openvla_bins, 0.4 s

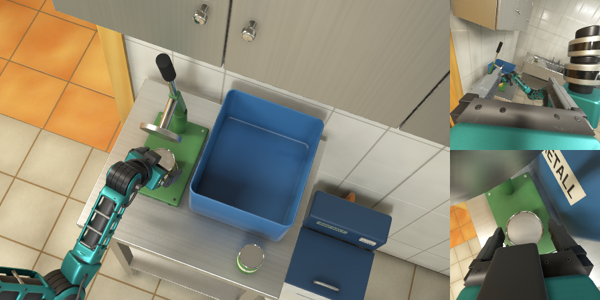R -164 35 1361, 27 -13 95, 82 55 -16, 94. L -716 -138 831, 97 24 8, -17 86 -49, 94. Camera 1340, 7 -37 -92

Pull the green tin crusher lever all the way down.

111 131 79 133 142 136 254 128 128 128 128 128 128 255
